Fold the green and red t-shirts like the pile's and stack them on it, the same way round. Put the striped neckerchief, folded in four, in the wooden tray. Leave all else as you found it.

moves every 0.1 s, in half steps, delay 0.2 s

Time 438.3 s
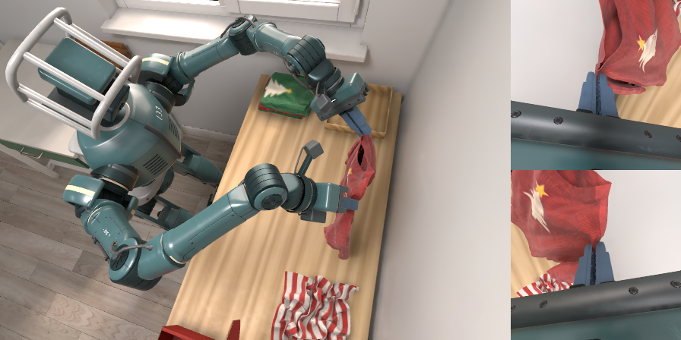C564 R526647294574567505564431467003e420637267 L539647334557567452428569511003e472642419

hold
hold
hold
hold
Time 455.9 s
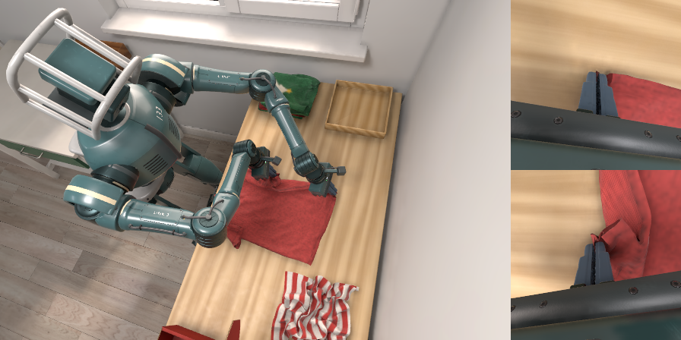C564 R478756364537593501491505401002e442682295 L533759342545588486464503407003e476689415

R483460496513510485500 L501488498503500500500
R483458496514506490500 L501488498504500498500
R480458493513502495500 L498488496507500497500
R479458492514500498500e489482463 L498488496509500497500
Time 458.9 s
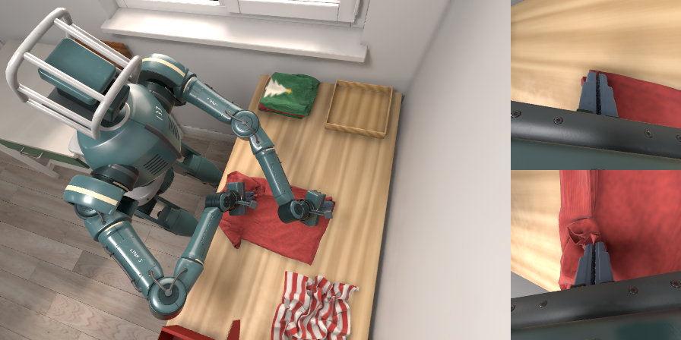C564 R457753343535584541502543410002e418683253 L527756329563572530471558424003e464690377

R498456510497498500500
R495462507
R493474503
R491488496
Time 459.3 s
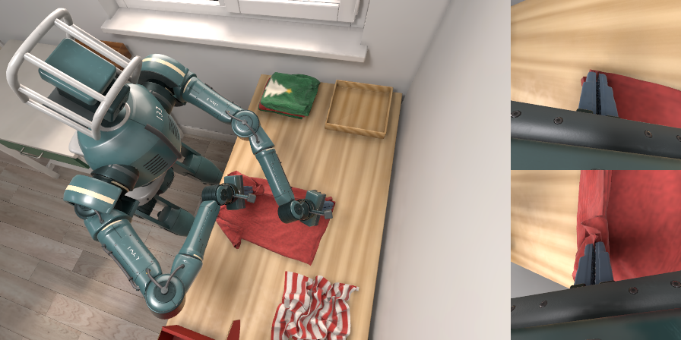C564 R457744345535585540503542409002e419677254 L527756329563572530471558424003e464690377

R486500478503498502500
R479508464505498503500e459500464
R479516461506498502500e456500465
R481522467506498502500
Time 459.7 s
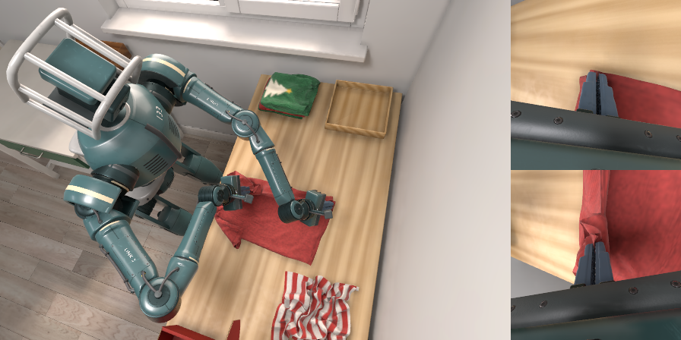C564 R455742342533585541503543410002e417675252 L528756329563572530471558424003e464690377

R485530473505498503500
R487536476503498502500
R493536483503498502500
R494534488503498502500
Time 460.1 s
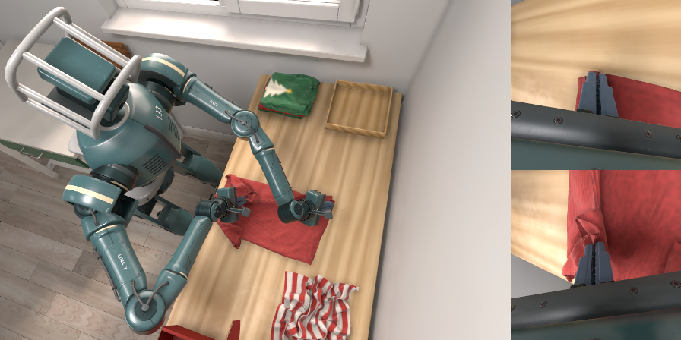C564 R451747336532584545503546411002e409676245 L527756329563572530471558424003e463690377

R496528492
R496520495
R498510499
hold
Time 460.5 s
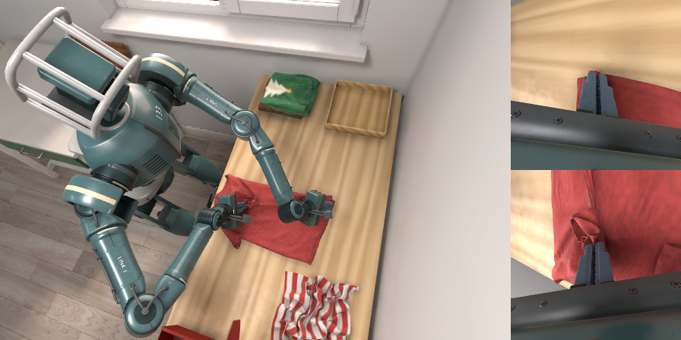C564 R450753333530583547504548412002e406680244 L527756329563572530471558424003e463690377

R500500500
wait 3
R503494502 L500498503496500502500
R507486507499502502500 L499494504491500503500
R511476512498504503500e519482508 L501492508484500506500
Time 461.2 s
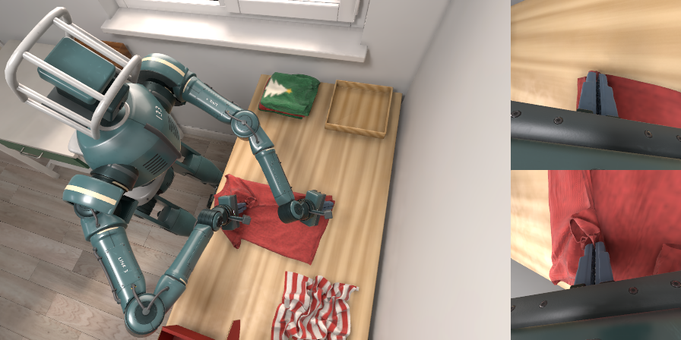C564 R450754333531583547504548412002e405681244 L527756329563572530471558424003e463690377

R516470516498506503500e524478512 L501492508480502508500
R519466518496506502500e529476518 L503490509476502510500
R520466521495508504500 L500490510475500512500
R520468524497508505500 L502492511474500513500
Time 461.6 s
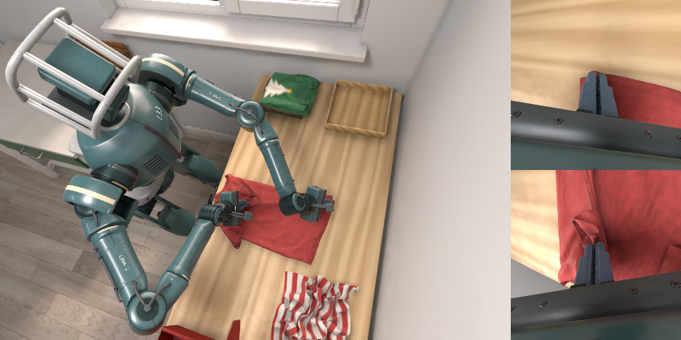C564 R452750335530584545501547412002e409678246 L528754330560577522468548418003e469687385

R520472524499510504500 L502494511473500511500
R521476526501518506500 L502498511477500508500
R519478528505526506500 L502500511482500509500
R521478529507528507500 L505500511483500507500
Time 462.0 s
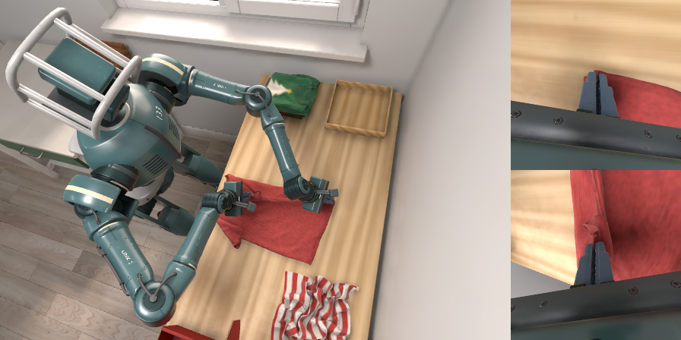C564 R456743340530586541494544411002e415674250 L528752333553584506465529411003e474685398

R521480529507528507500 L505500511483500507500
R519484533505528506500e530498531 L503500509483500507500
R517488531505528506500e529502532 L505500511483500507500
R514490532507528507500e525508530 L503500509487500505500
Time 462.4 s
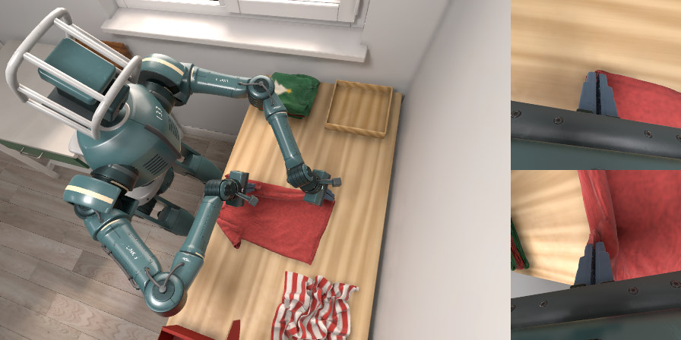C564 R461738346533587538474547415002e421675255 L529752335548587495464514408003e476685406

R512496532507528507500e526508533 L503500507489500505500
R510500534507528507500 L501502506493500503500
R510500534507528507500 L503502507496500502500
R509502533509528508500 L502502504
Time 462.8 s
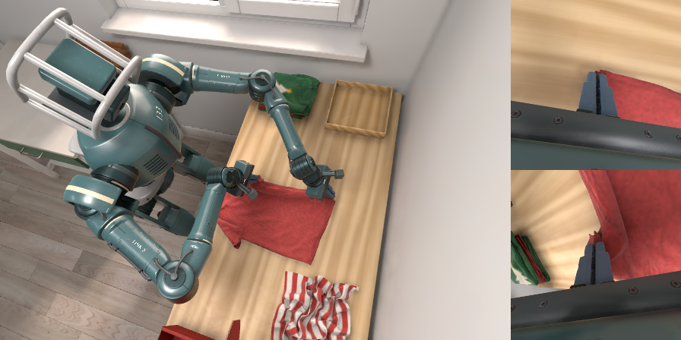C564 R464737353536587534455548425002e427675262 L530752337545588486463503407003e477686413

R508502527509526508500 L502500504497500500500
R503504517507526507500 L500500503501500498500
R497506505506526509500 L500500500507500497500
R486512488505524511500 L497500491516500494500
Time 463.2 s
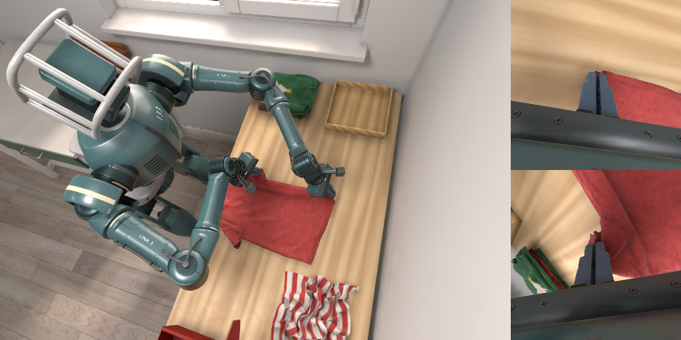C564 R466737359537587532438549439002e432679269 L530752338544588484463501407003e477687415

R478518472504522512500 L498498486524500490500
R470524462504522512500e481512475 L495496482528500488500
R467528463501522513500e481512472 L495496482528500488500
R471530465500516510500e482512477 L494500484528500488500
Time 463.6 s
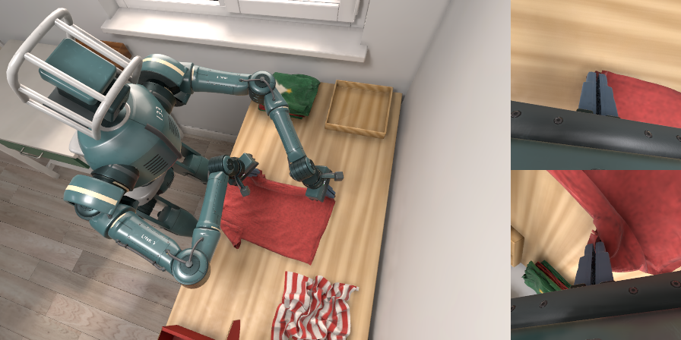C564 R463739358536589528425545453002e431682269 L530752337548588493463512408003e476686409

R475532470499510509500 L496502485528500488500
R478534472497508508500 L497506483527500489500
R478536475498506506500 L497508483527500489500
R482536477498504506500 L495510487524500490500
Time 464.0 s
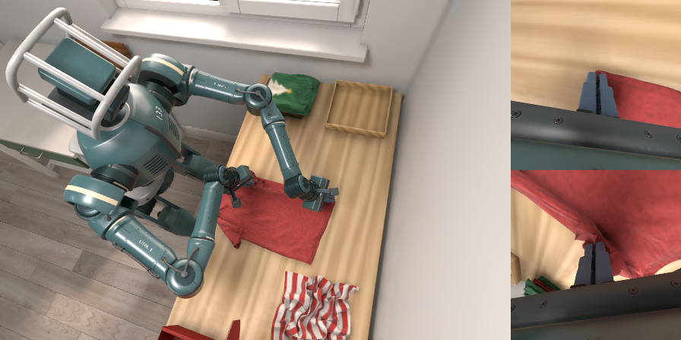C564 R457746350532591525416539463002e427685264 L529752333555583510465534413003e474685395

R485532483499504504500 L496508488521500490500
R491524489 L499506492515500493500
R493518493499502502500 L499506494509500494500
R496510495 L500502497
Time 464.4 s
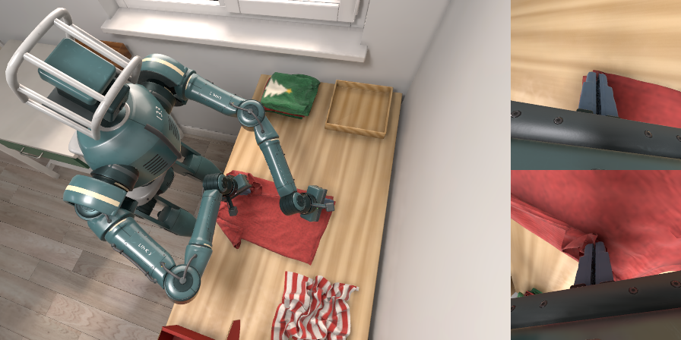C564 R453753346529593523413536465002e424689261 L528754330561575525469551420003e467688383

L500500500503500500500
L500500500
hold
hold
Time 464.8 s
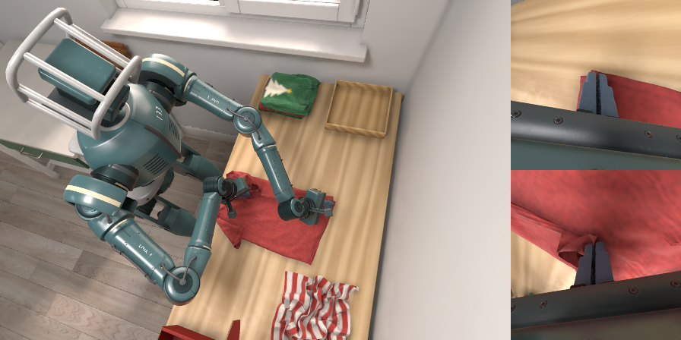C564 R452755344529593522413535466002e423691260 L528755329563573528470556423003e465689379

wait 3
R497498498500500500510 L500498497500500500510
R494496498500500500512 L498498496500500500511
R492496497 L497498493
R492498497500500500508 L499498494500500500508
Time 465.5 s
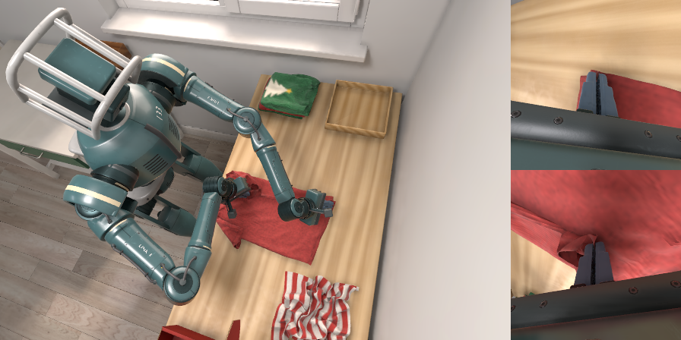C564 R452755344529593522413535466006e423690260 L527755329563573528470556423003e465689379

R492498497 L497498493
R492498497 L497498493
R487498494 L494500484
R481496492500500500505e494492491 L492500477500500500503
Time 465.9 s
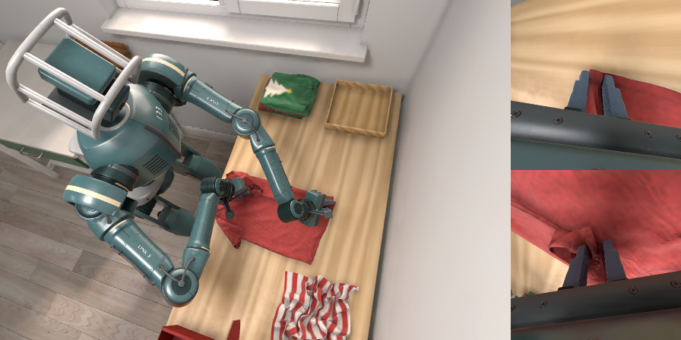C564 R450755344529593522413535466022e422690259 L527754328563573528470556423020e464689378

R477492491 L487494469
R477482491500500500503 L489484470500500500503
R481466492499498502500 L492466477497500500500
R489452492499494502500 L495450487496502502500
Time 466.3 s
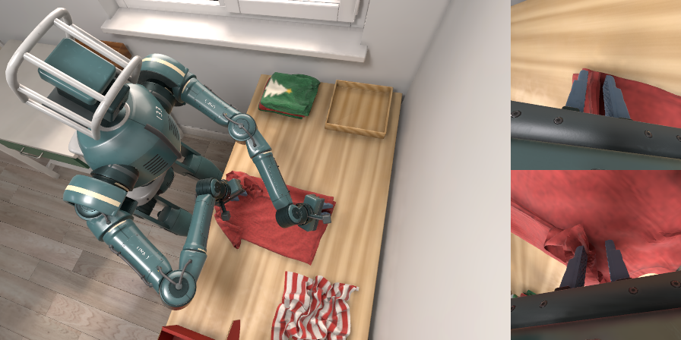C564 R447753342529593522413535466027e421689258 L525754323562573528470556423023e461690373

R500456493494486501500 L499456502490504508500
R507470490490478500500 L500468514484506513504
R514480490489474502500e507462500 L503476527480508515500
R520482489489474502503 L502480533479508517500
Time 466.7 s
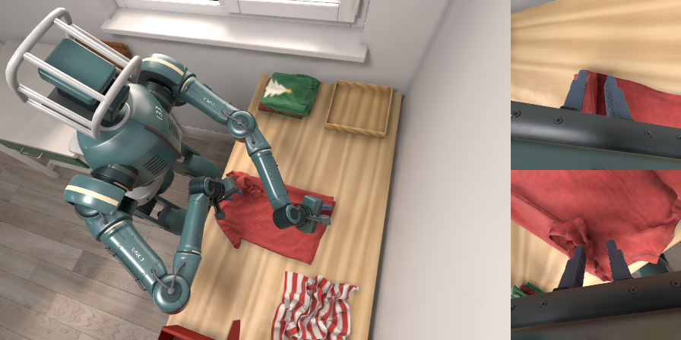C564 R444745340527594522414534461030e420684255 L524746320561576524467552421026e463685375

R521484488489474502500 L501482540479508517500
R521488488490474500500 L502484543480508515504
R520490489490474500500 L502484546480508515500
R518490488488474499500 L501482544480508515500
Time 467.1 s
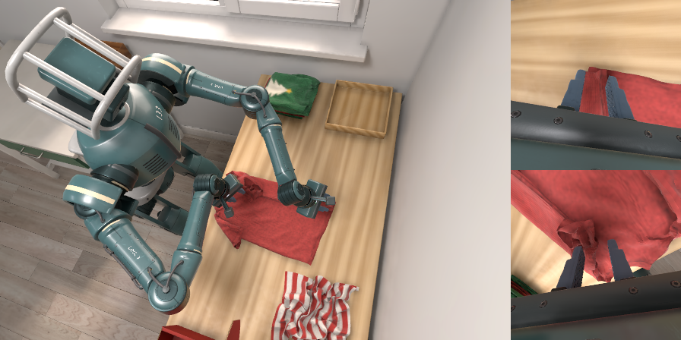C564 R448741338522596519423529443033e421677255 L524741327553585509457535417030e473679393

R514488490491476499500 L498482545484512513500
R510490492494476498500 L495482545489514509500
R508490491495476497500 L493482549493516507500
R508492491495478497500 L492482550493516507500
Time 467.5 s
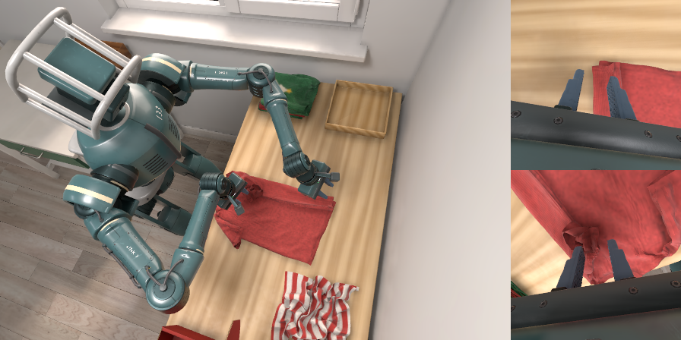C564 R451739336519597516436525427033e422673256 L525737336544590493449518416034e478677412

R507492493495478497500 L491482555491516506500
R507492493495478497500 L487482557491516506500
R507492493495478497500 L485482560493516507500
R505492493495478497500e499484502 L482484561493516507500
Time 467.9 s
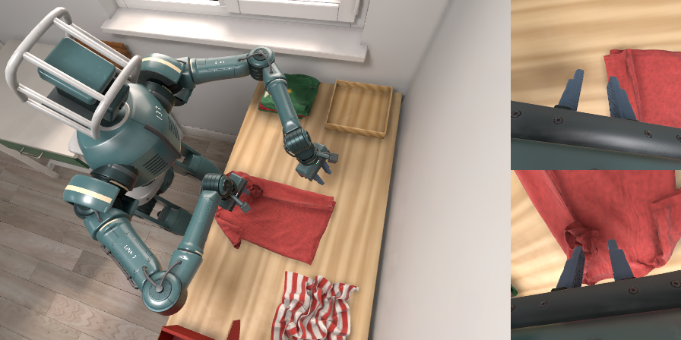C564 R453737334519597516450524417033e421671255 L523732347538591482438511422034e478676429

R503494495495480497500 L483486556494514505500e479492568
R502496497497482498500 L486488549495512504500
R501498498498488499500 L490490535495510504500
R501500498498492499500 L493494524
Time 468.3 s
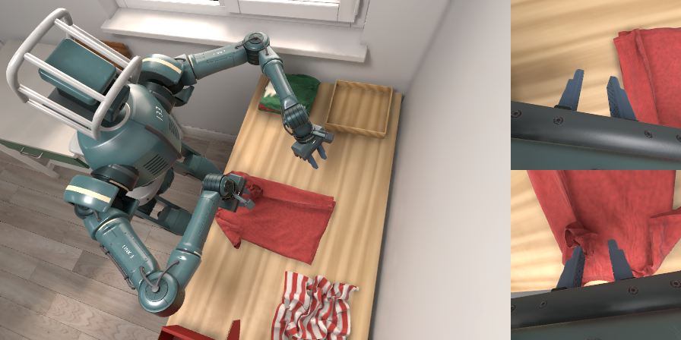C564 R454735333519597515465521409033e420669255 L520729360532591473430504429034e474675445

L496498512499502502500
hold
hold
hold
